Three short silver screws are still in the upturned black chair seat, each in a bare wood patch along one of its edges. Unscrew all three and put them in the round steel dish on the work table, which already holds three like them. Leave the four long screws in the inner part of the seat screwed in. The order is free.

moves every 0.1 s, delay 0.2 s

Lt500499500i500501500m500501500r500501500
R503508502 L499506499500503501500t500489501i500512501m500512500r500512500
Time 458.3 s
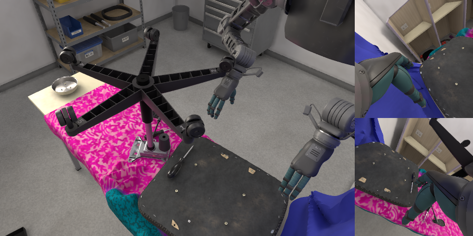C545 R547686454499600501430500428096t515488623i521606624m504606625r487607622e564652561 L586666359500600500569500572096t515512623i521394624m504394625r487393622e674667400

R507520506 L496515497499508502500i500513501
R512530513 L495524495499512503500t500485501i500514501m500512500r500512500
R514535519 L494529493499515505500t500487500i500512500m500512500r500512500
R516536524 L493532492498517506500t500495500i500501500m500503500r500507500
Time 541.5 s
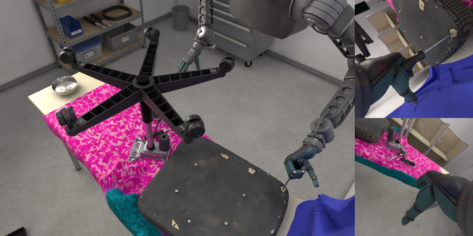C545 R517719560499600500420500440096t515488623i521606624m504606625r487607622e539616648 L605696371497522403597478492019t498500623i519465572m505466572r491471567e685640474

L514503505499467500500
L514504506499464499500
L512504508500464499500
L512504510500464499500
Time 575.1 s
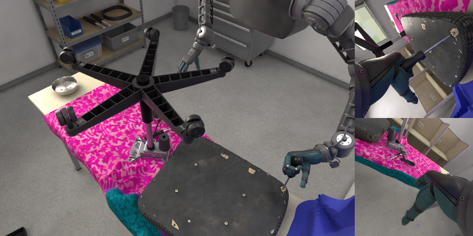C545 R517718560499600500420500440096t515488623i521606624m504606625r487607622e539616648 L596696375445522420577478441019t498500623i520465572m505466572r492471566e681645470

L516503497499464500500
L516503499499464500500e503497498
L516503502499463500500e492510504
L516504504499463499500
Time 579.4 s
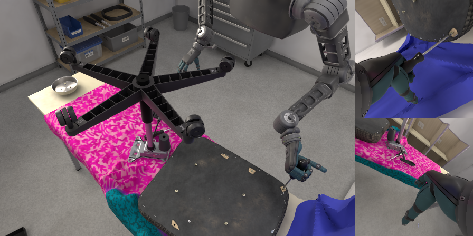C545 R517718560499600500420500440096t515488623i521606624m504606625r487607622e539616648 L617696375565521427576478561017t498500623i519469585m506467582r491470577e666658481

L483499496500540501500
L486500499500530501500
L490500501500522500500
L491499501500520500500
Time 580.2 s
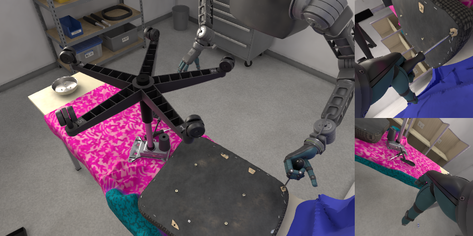C545 R517718560499600500420500440096t515488623i521606624m504606625r487607622e539616648 L603696372484521404595477479017t498500623i519469585m506467582r491470577e678647483

L484496510499545501500e506496448
L485497513499545500500
L488498515500545500500
L493498511500534500500
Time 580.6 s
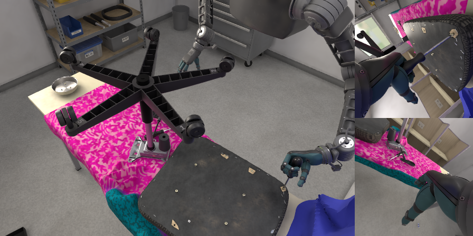C545 R517718560499600500420500440096t515488623i521606624m504606625r487607622e539616649 L594696378431521431566477428017t498500623i519469585m506467582r491470577e677650472

L497499505500516500500
L499501503
hold
hold
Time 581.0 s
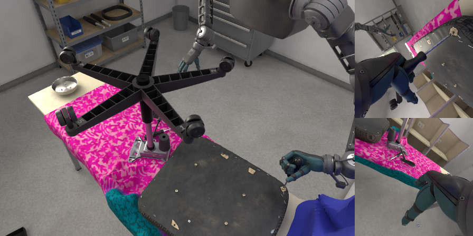C545 R517718560499600500420499440096t515488623i521606624m504606625r487607622e539616649 L591696383410521461534477409017t498500623i519469585m506467582r491470577e677647453

hold
hold
Li500500496m499502492r500502492
hold
Li500500496r500501492
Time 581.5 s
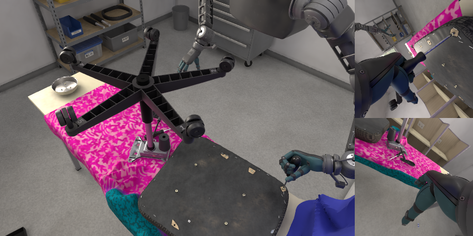C545 R517718560499600500420500440096t515488623i521606624m504606625r487607622e539616648 L591696383410521461534478409017t498500623i519469585m506467582r491470577e677647453

Li500499497m500499496r500500494
Li500499497m500498497r501500494
Li500499497m500498497r501500494
Li500499497m501498497r501499495
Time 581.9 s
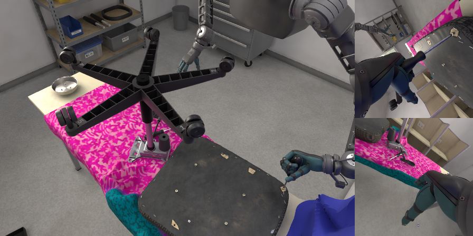C545 R517718560499600500420500440096t515488623i521606624m504606625r487607622e539616648 L591696383410521461534478409017t498500623i519469579m505468574r491472569e677647453

Li500499497m501499496
Li500499497
Li500499497
Li500499497
hold
L500500499500498500500
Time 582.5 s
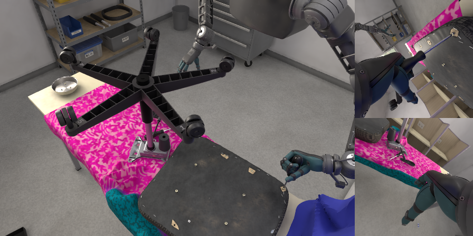C545 R517718560499600500420500440096t515488623i521606624m504606625r487607622e539616648 L591696383410522462534478409018t498500623i519466574m506467572r492472567e677646453

L502501494500486500500i500498497
L505501489500472500500
L509502489500466500500
L510502489500465500500
L511502490500464500500e493508548
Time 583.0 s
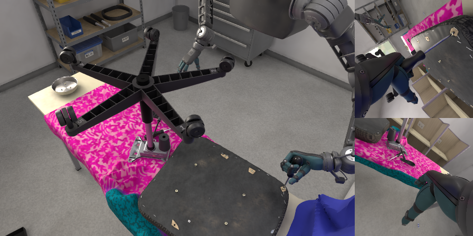C545 R517718560499600500420500440096t515488623i521606624m504606625r487607622e539616648 L592696379420522444551477417019t498500623i519465572m506467571r492471567e678648460

L513503492500464501500
L514503494500464501500
L515503495500465500500
L513502497499470500500
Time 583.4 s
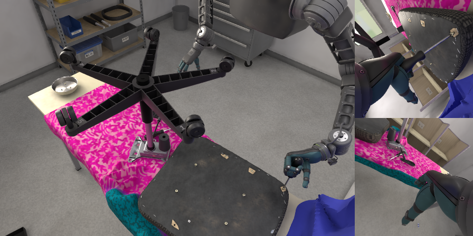C545 R517719560499600500420500440096t515488623i521606624m504606625r487607622e539616648 L597696374452522415582477448019t498500623i519465572m506467571r492471567e676650479

L511502499498476500500e532467461
L510502500498480499500e516481471
L509503502499478499500e496505496
L510503503499472500500
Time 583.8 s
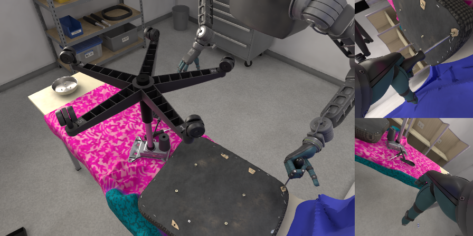C545 R517718560499600500420500440096t515488623i521606624m504606625r487607622e539616648 L605695371498522402597478494019t498500623i519465572m506467571r492471567e686639473

L514504504499467499500
L514504506500464499500
L513504509500464499500
L511504510499464499500e451539518
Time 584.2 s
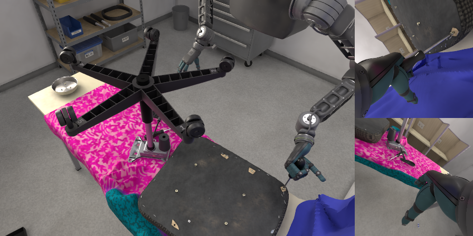C545 R517719560499600500420499440096t515488623i521606624m504606625r487607622e539616648 L612695372536522409593478531019t498500623i519465572m506467571r492471567e682644473

L510504511499464498500e454533502
L509504513500464498500e458527489
L508504514500464498500e462522479
L506503515500464498500e461520476
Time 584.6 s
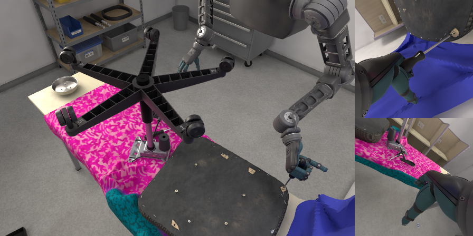C545 R517718560499600500420499440096t515488623i521606624m504606625r487607622e539616648 L619695377576523439565478573019t498500623i519465572m506467571r492471567e665659479

L504503513500469498500e462516482
L501503508500482498500
hold
hold
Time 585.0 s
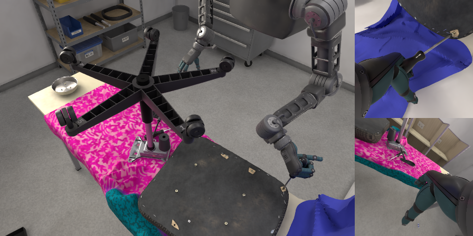C545 R517718560499600500420499440096t515488623i521606624m504606625r487607622e539616648 L623695384596524483522478595019t498500623i519465572m506467571r492471567e650667472

hold
L499503501i500501503m500500506r500499507
Li500501504m500498508
Li501500504m500498508r500499508
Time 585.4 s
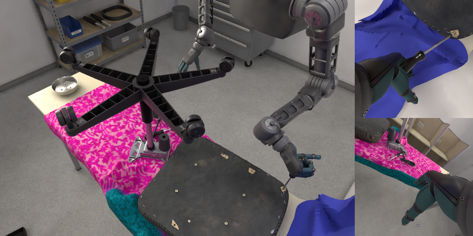C545 R517718560499600500420499440096t515488623i521606624m504606625r487607622e539616648 L623695385596523488517478596019t498500623i519465572m506467571r492471567e647667471

Li501500504m500499506r500499507
Li500501504m500502502r500501503
Li500502502m500503501r500502502
Li499502502m500502501
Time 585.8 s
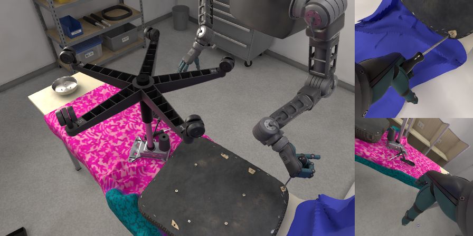C545 R517718560499600500420500440096t515488623i521606624m504606625r487607622e539616648 L623696386597522488517478596019t498500623i520466577m506466580r492470576e647667471

Li500502502r500500501
Li500501503r500499500
Li500501503m500499500
Li500501503
hold
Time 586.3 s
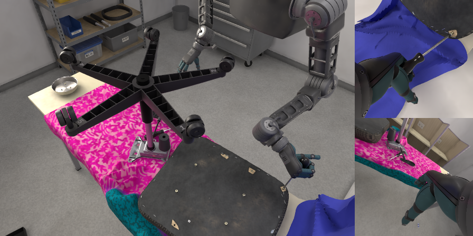C545 R517718560499600500420500440096t515488623i521606624m504606625r487607622e539616648 L623696386597522488517478596016t498500623i520468582m506468582r492471578e647667471

Li500500501
Le494502506
Le488504513
Le485504516
L498500496500510500500
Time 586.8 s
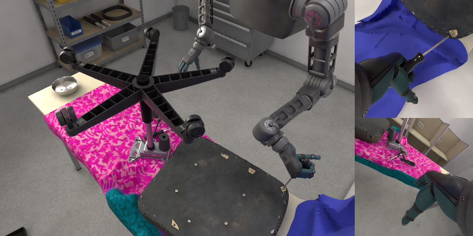C545 R517718560499600500420500440096t515488623i521606624m504606625r487607622e539616648 L623696385597522488517478596017t498500623i519469585m506467582r492471578e646668472

L496499488499527499500
L495499484499539499500
L492500485500544500500r499499500
L488500487500545500500
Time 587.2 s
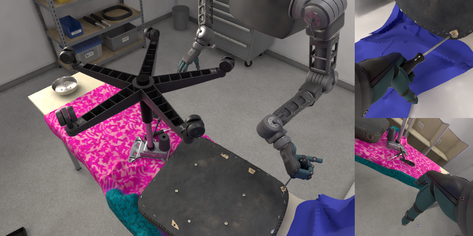C545 R517718560499600500420500440096t515488623i521606624m504606625r487607622e539616649 L621696381591521464540478589017t498500623i519469585m506467582r492471578e650666477

L486500488500545500500
L484500490500545500500
L482499493500545501500
L484499497500537501500
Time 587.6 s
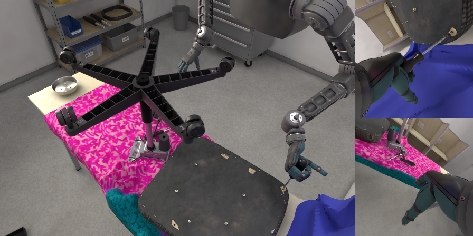C545 R517718560499600500420500440096t515488623i521606624m504606625r487607622e539616648 L614695373551521416586477546017t498500623i519469585m506467582r491470578e677650473

L489501500501525500500
L493501501500515500500e506492499
L494499500500512500500e500501507
L495499500500511500500e493512521
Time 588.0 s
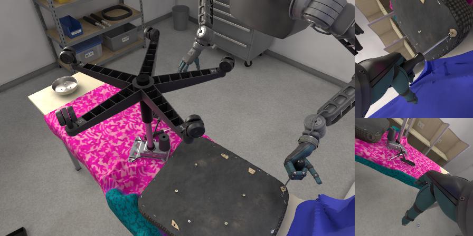C545 R517718560499600500420500440096t515488623i521606624m504606625r487607622e539616648 L607696372510521403597477505017t498500623i519469585m506467582r491470578e688636467

L495500499500511500500r500499500e476531543
L495501501500511500500e461542553
L493500503500512501500e467530535
L491500504500520500500e485513505
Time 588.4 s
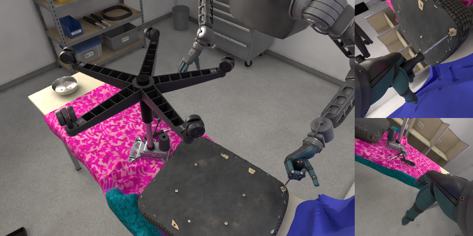C545 R517718560499600500420500440096t515488623i521606624m504606625r487607622e539616649 L604695371492521403596477487017t498500623i519469585m506467582r491470578e684641476

L487499503500533500500e498505480
L485498507499542500500e504501462
L484497511499544501500
L486498513500544500500e507490440
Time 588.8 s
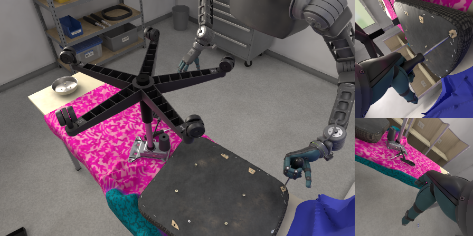C545 R517718560499600500420500440096t515488623i521606624m504606625r487607622e539616648 L598696374457522412585477453017t498500623i519469585m506467582r491469578e676650481

L489499515500544500500e504485434
L494498511500534500500e499488449
Le498494475
L499502503501504499500
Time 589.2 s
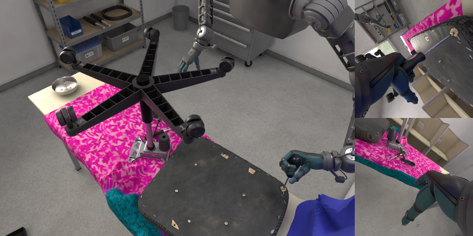C545 R517718560499600500420499440096t515488623i521606624m504606625r487607622e539616649 L591695381413521454541477412017t498500623i519469585m506467582r491469578e678647458

hold
hold
Li500500496m500500494r500501494
Lm500502493r501502492
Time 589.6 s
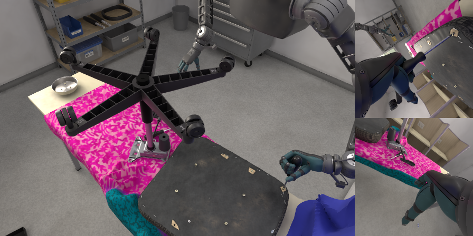C545 R517718560499600500420500440096t515488623i521606624m504606625r487607622e539616648 L591696383410522461534477409017t498500623i519469585m506467582r491469578e678645452

Li500500496m500501493r501502492
Li500500496m500500495r500500494
Li500499496m500499496r500500493
Lm500498497r500500493
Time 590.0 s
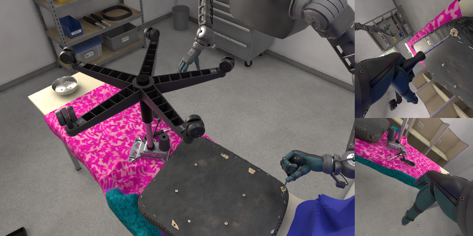C545 R517718560499600500420500440096t515488623i521606624m504606625r487607622e539616648 L591696383410522461534477409016t498500623i519469581m506468576r491471571e678645452

Li500499497m499498497r500500493
Li500499497m499498497
Li500499497m499498497
Li500498497m499498496
Li500498497
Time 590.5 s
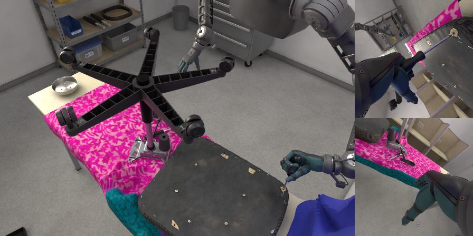C545 R517718560499600500420500440096t515488623i521606624m504606625r487607622e539616648 L591696383410522461534477409018t498500623i520467575m505467572r491471566e678645452

hold
L500500499500498500500
L502500495500486500500i500498497
L504501490500472501500
L507501489500465501500
L510501489501464500500i500499498
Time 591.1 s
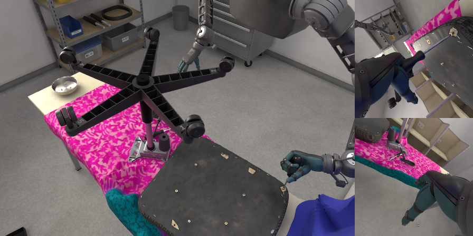C545 R517718560499600500420499440096t515488623i521606624m504606625r487607622e539616648 L591696381414522454541477412019t498500623i520465572m505466571r491471566e678645455

L512502490501464500500
L513502491500464500500
L514502494500464500500
L515503496500465500500e503495519
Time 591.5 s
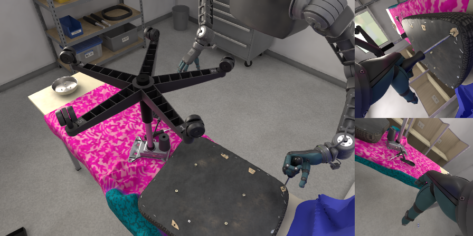C545 R517718560499600500420500440096t515488623i521606624m504606625r487607622e539616648 L596696375447522418579477443019t498500623i519465572m504466571r491471566e679648473

L513502498500469500500
L511501499499474500500e523476472
L511502500499476500500
L511503502499473500500
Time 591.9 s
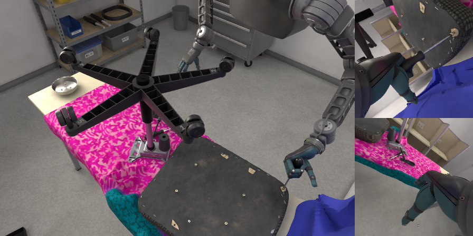C545 R517718561499600500420499440096t515488623i521606624m504606625r487607622e539616648 L604695372492522403597478487019t498500623i519465572m504466571r491471566e683642477

L513503504500468500500
L515503506500465500500
L513503508500464499500
L512503509500464499500e453540520
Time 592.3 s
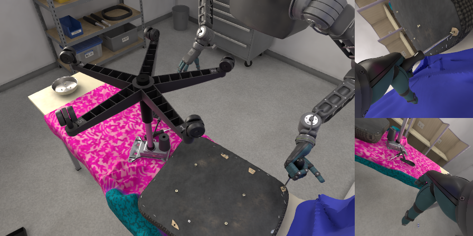C545 R517718560499600500420499440096t515488623i521606624m504606625r487607622e539616649 L611695372530522407594478525019t498500623i519465572m504466571r491471566e684643473

L511503510500464499500e453535509
L510503512500464499500e458529494
L508503514499464498500e460524483
L507502514499463498500e461521477
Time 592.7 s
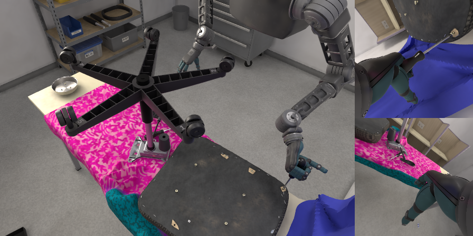C545 R517718560499600500420499440096t515488623i521606624m504606625r487607622e539616649 L618695376572523435569478569019t498500623i519465572m504466571r491471566e667657480

L506502515500464498500e461518476
L503502511500475498500e472511482
Le487505491
hold
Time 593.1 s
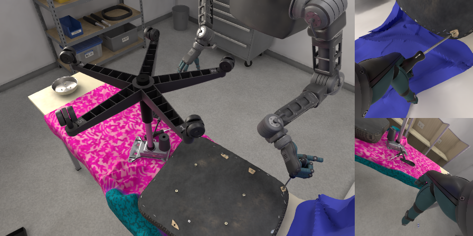C545 R517719560499600500420499440096t515488623i521606624m504606625r487607622e539616648 L622695384595523479526478594019t498500623i519465572m504466571r491471566e651666472

L500502500500499499500
hold
hold
L499501498499507498500
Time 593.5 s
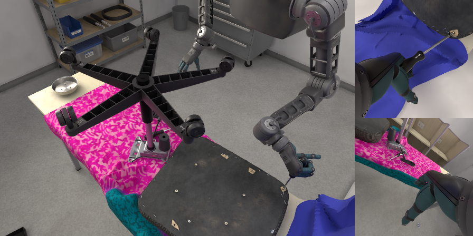C545 R517718560499600500420499440096t515488623i521606624m504606625r487607622e539616649 L623695385597523488517478596019t498500623i519465572m504466571r491471566e648667470

L499501495499513499500
L500500497499510499500
L499499498
L498498499
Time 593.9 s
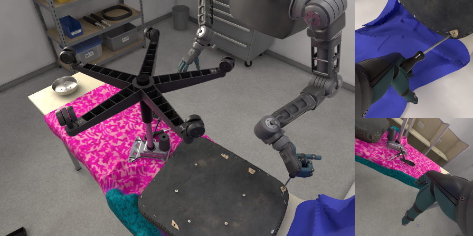C545 R517718560499600500420500440096t515488623i521606624m504606625r487607622e539616649 L622695384595523480525478594019t498500623i519465572m504466571r491471566e652666470

L499498498500501499500
L500497498
L500496498
L500495499
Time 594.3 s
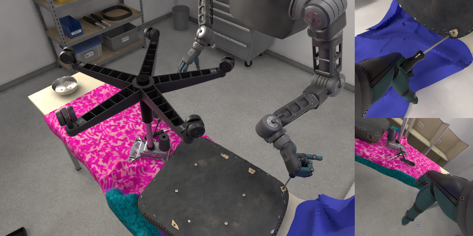C545 R517718560499600500420500440096t515488623i521606624m504606625r487607622e539616649 L622695384595522477528478593019t498500623i519465571m504466571r491471566e653665470

L500494500
hold
hold
hold
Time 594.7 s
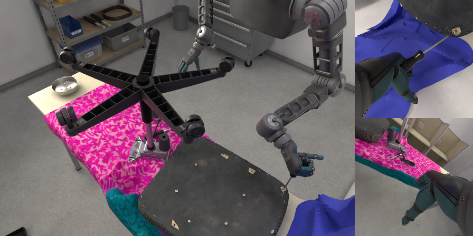C545 R517718560499600500420500440096t515488623i521606624m504606625r487607622e539616649 L622693383595522476528478593019t498500623i519465571m505466571r491471566e654665470

hold
L499499500e493503510
Le487505517
L499500501500501501500e487504519
L496498500499508500500e499500519
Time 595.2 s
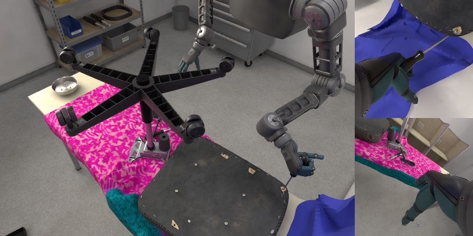C545 R517718560499600500420500440096t515488623i521606624m504606625r487607622e539616649 L622692383595521476528478593019t498500623i519465571m505466571r491471566e652666471

L493495498499517500500e517492514
L489496497499526500500e535484506
L486498496499531500500e546476499
L483499498499534500500e549471493
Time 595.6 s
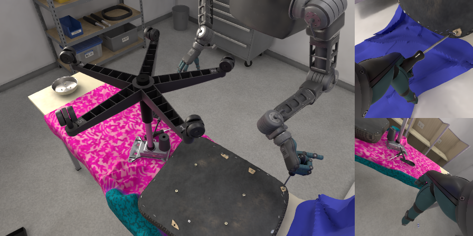C545 R517718560499600500420499440096t515488623i521606624m504606625r487607622e539616648 L620691383591521465539478589019t498500623i519465571m505466571r491471566e652665479

L481499499499534500500e547467487
L479500499500534500500
L478500500500534500500
L478500502500534500500
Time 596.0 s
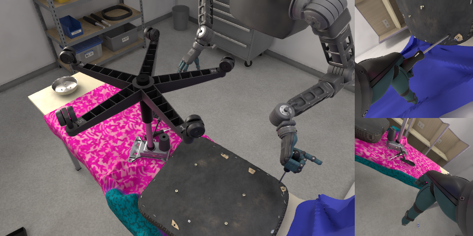C545 R517718560499600500420500440096t515488623i521606624m504606625r487607622e539616648 L612690380565520427576479562019t498500623i519465571m505466571r491471566e672654477

L479500503500534501500
L477500505500534501500e522469477
L475500506500534500500
L480499506500528500500
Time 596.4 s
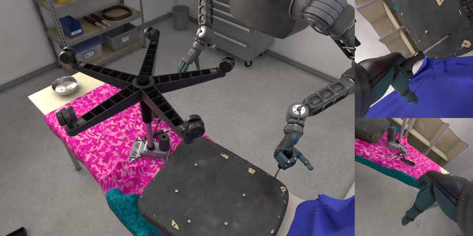C545 R517718560499600500420500440096t515488623i521606624m504606625r487607622e539616648 L602690380528520406595478524019t498500623i519465571m505466571r491471566e686640468

L487500506500520500500
L490502506501516500500e484523539
L487500506500517500500e477531543
L483499509500522501500e479525525
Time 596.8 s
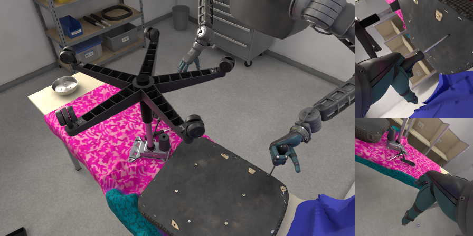C545 R517718560499600500420500440096t515488623i521606624m504606625r487607622e539616649 L590690382482520404595478478019t498500623i519465571m505466571r491471566e689635466

L479498511500529501500
L479498514500533500500
L479497517499534500500
L480499519499534500500
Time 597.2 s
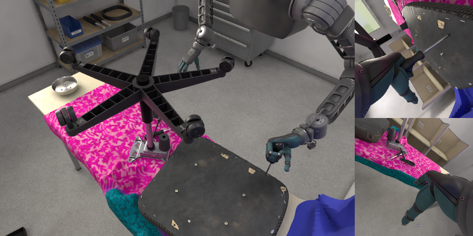C545 R517718561499600500420500440096t515488623i521606624m504606625r487607622e539616648 L583691387453521414583478449019t498500623i519465571m505466571r491471565e681645477

L481499519500534500500
L483499521500535500500e495494448
L485499521500535500500e491492446
L486503521500534499500
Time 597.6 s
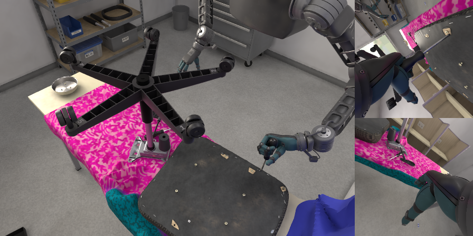C545 R517718560499600500420499440096t515488623i521606624m504606625r487607622e539616649 L573690396418520447549478416019t498500623i519465571m505466571r491471565e680645462

L487507521500533499500
L490509519500529499500
L494509514500522499500
L497506509500513499500
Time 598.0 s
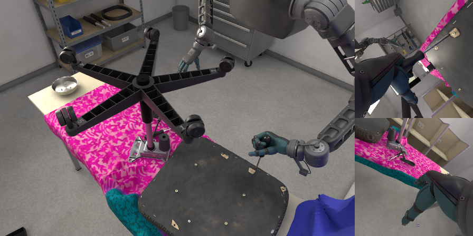C545 R517718560499600500420499440096t515488623i521606624m504606625r487607622e539616649 L566692407402520493502478402019t498500623i519465571m505466571r491471565e674644440

L499503504
hold
hold
L499501498499500500500
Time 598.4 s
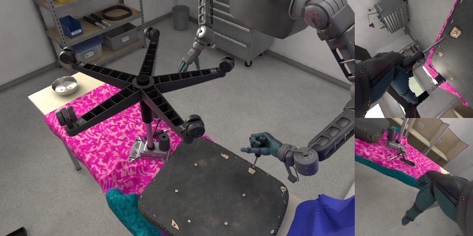C545 R517718560499600500420499440096t515488623i521606624m504606625r487607622e539616649 L564694412403520515481478404019t498500623i519465571m505466571r491471565e668644433

L498503496
hold
hold
L499501500500500499500
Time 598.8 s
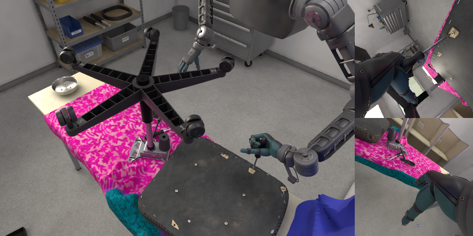C545 R517718560499600500420500440096t515488623i521606624m504606625r487607622e539616649 L564695411403520515481477405019t498500623i519465571m505466571r491471565e667644432

hold
hold
hold
hold
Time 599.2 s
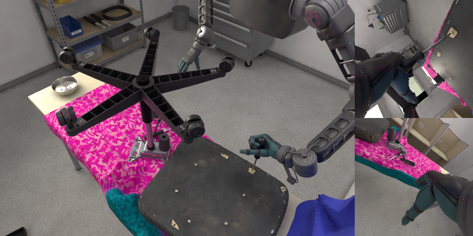C545 R517718560499600500420499440096t515488623i521606624m504606625r487607622e539616649 L563696411403521515481478405019t498500623i519465571m505466571r491471565e667645432

hold
L500501500
hold
L500501500
L500501500
hold
